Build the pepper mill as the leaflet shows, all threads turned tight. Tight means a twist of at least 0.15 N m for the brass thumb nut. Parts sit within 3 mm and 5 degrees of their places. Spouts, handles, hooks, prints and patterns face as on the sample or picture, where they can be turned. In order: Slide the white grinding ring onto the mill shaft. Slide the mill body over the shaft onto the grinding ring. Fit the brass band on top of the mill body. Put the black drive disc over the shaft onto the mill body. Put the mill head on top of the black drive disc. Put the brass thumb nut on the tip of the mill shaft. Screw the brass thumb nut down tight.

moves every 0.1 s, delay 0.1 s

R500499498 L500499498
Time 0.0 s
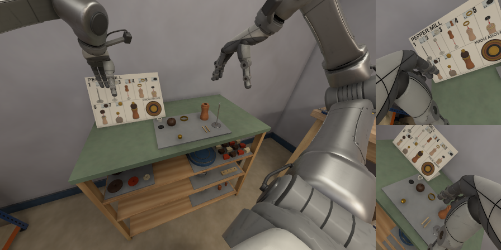C534 R535528353500600500440500580104t509490633i525612635m507613635r489613631e615533326 L428540369500600500560500420104t509510633i525388635m506387635r489387631e404507272 E463535

B500498499
B501491497
B501482493
B502472490
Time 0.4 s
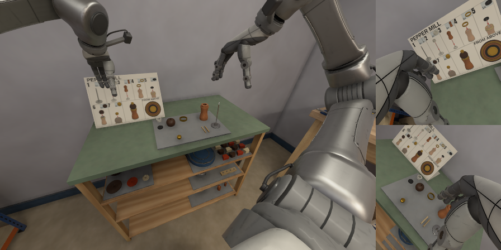C534 R535528353500600500440500580104t509490633i525612635m507613635r489613631e615533327 L428539369500600500560500420104t509510633i525388635m506387635r489387631e404507272 E463535

B502464486
B503456483
B503450481
B503444479
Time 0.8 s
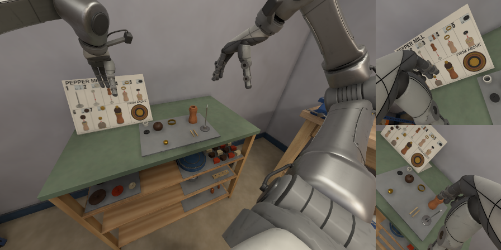C534 R535528353500600500440500580104t509490633i525612635m507613635r489613631e613533326 L428540369500600500560500420104t509510633i525388635m506387635r489387631e402507270 E463535

B503439477
B503436476
B503435475
B503435475
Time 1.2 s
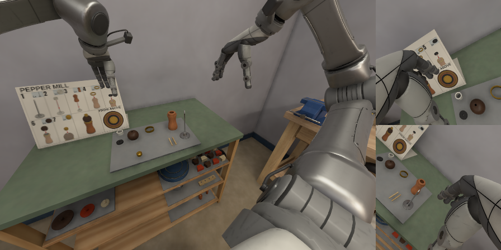C534 R535528353500600500440500580104t509490633i525612635m507613635r489613631e612533325 L428540369500600500560500420104t509510633i525388635m506387635r489387631e401507269 E463535

B503436475
B503438476
B503442478
B503448480
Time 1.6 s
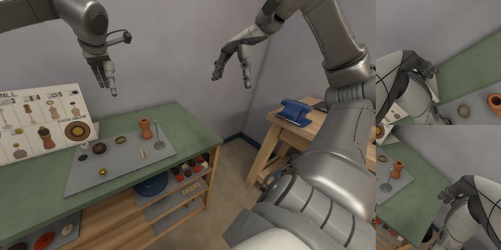C535 R535528353500600500440500580104t509490633i525612635m507613635r489613631e612533325 L428540369500600500560500420104t509510633i525388635m506387635r489387631e401507269 E463535

B503454482
B502461485
B502469489
B501478492
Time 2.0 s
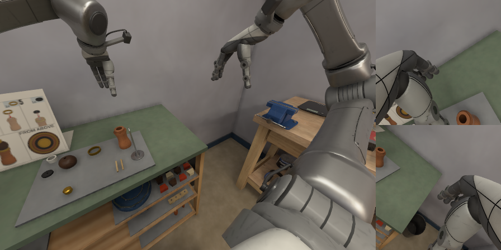C535 R535528353500600500440500580104t509490633i525612635m507613635r489613631e613533325 L428540369500600500560500420104t509510633i525388635m506387635r489387631e401507270 E463535

B501488495
hold
hold
hold
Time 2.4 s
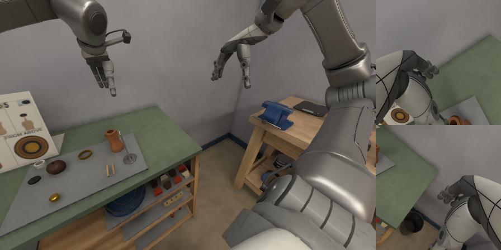C535 R534528353500600500440500580104t509490633i525612635m507613635r489613631e614532326 L427540368500600500560500420104t509510633i525388635m506387635r489387631e403507272 E463535

hold
hold
hold
hold
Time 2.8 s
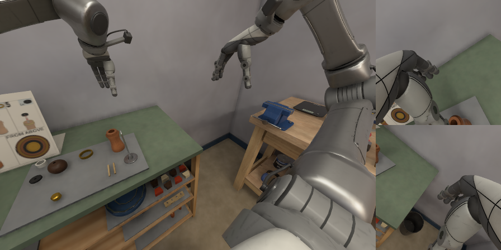C535 R535528353500600500440500580104t509490633i525612635m507613635r489613631e615533326 L428540369500600500560500420104t509510633i525388635m506387635r489387631e404507272 E463535

hold
hold
hold
E501500
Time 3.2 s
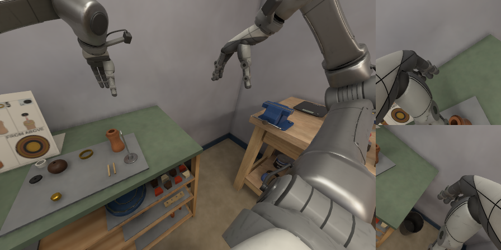C534 R535528353500600500440500580104t509490633i525612635m507613635r489613631e615533326 L428540369500600500560500420104t509510633i525388635m506387635r489387631e404507272 E463535

E515499
E542496
E577493
E609490
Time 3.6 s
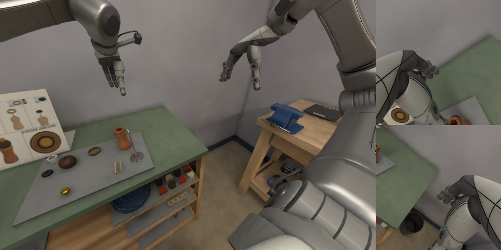C534 R546528350500600500447500585104t509490633i525612635m507613635r489613631e623533316 L440540374500600500553500415104t509510633i525388635m506387635r489387631e408507280 E467534

E632488
E640488
E633488
E610490
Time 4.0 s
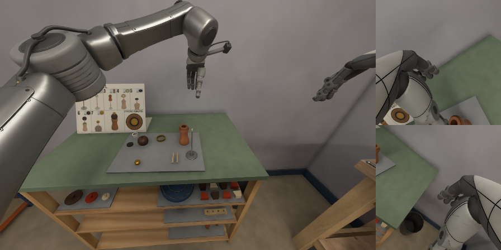C531 R601529310500600500496500600104t509490633i525612635m507613635r489613631e652534242 L523541384500600500504500400104t509510633i525388635m506387635r489387631e447509319 E498531

E575493
hold
hold
hold
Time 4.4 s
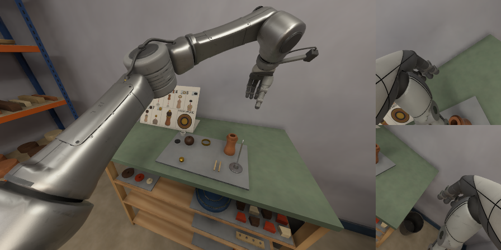C530 R623530274500600500528500596104t509490633i525612635m507613635r489613631e649535194 L571542369500600500472500404104t509510633i525388635m506387635r489387631e479509331 E516530

hold
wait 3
Li499500500m500502500
Li497500500m499521498r499511501
Li494500500m499547484r499545493
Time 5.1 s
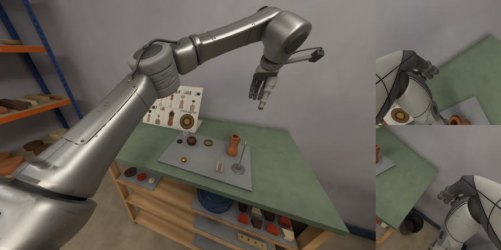C530 R623530272500600500529500596104t509490633i525612635m507613635r489613631e649535192 L573542368500600500471500404104t509510633i524387635m506389635r489387631e480509331 E517530

Li493500500m500557458r500563468
Lm501539455r501551444
Lm501516469r502522451
hold
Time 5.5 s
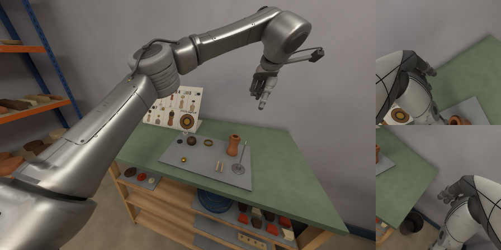C530 R623530272500600500529500596104t509490633i525612635m507613635r489613631e649535192 L573542368500600500471500404074t509510633i517389635m506451591r489456586e480509331 E517530

Lm500501493r500500492
Lt500498501i499501500m500500495r500500498
L493503502500499499500t501494501i500504501
L484510508499498498500t502491500i500506500
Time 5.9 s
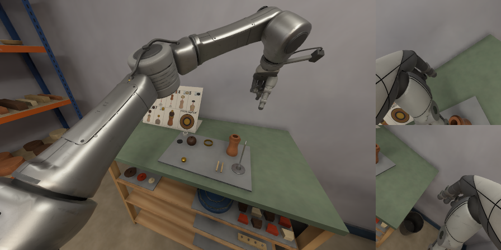C530 R623530272500600500529500596104t509490633i525612635m507613635r489613631e649535192 L573542368500600500471500404071t509509633i516392635m506453581r489457572e480509331 E517530

L471519515499497496500t502490500i500507499
L461527521499495494500t501494499i500507499
L456531524498494493500t501495499i500507499
L455532525498494493500t501493499i500509496
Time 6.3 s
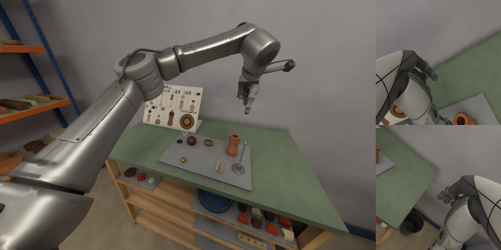C530 R623530272500600500529500596104t509490633i525612635m507613635r489613631e649535192 L561551375506600499476501403055t511498634i516402635m506453580r489457572e469514337 E517530

L456532524498494494500t502491496i500510493
L455532524499494494500t503490492i500510490
L455532524499494494500t503490490i500509492
L455531524499494493500t502491493i500504496
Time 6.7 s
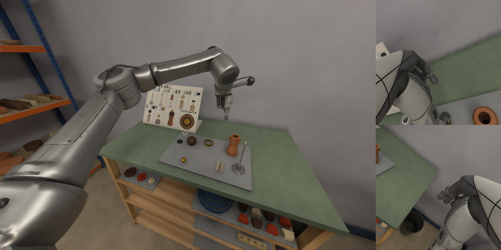C530 R623530272499600500529500596104t509490633i525612635m507613635r489613631e649535192 L544564385516599498485500401035t513486628i517416626m506453580r489457572e449523343 E517530

L455531524499494493500t501498497i500503499
L455532524499494493500t500500499i500501500
L455532524499494493500t500500499
L456532524499494493500t500498500
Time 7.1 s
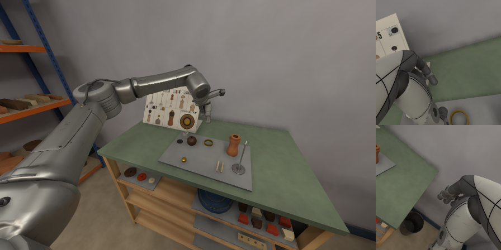C530 R623530272500600500529500596104t509490633i525612635m507613635r489613631e649535192 L527578396526597498493500400029t514482623i517420624m506453580r489457572e431532344 E517530

L456532525500494494500t500499501i500503499
L456533524500494494500t500495500i501507498m500500497r500500498
L457533523501495493500t500501500i500499500m501500500r501500500
L459533521501495493500t500499499m500500501
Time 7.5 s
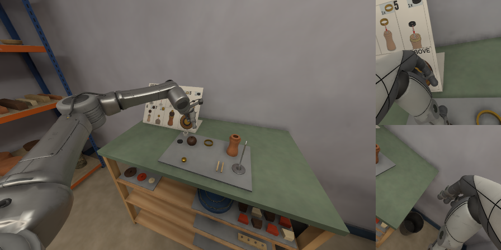C530 R624530272500600500529500596104t509490633i525612635m507613635r489613631e649536192 L510591406534594500502500400024t515478623i517424622m506453579r489457570e416542342 E517530

L466530517500496495500r500500501
L477526512500497497500i500499500
L488518506501498498500
L495508502
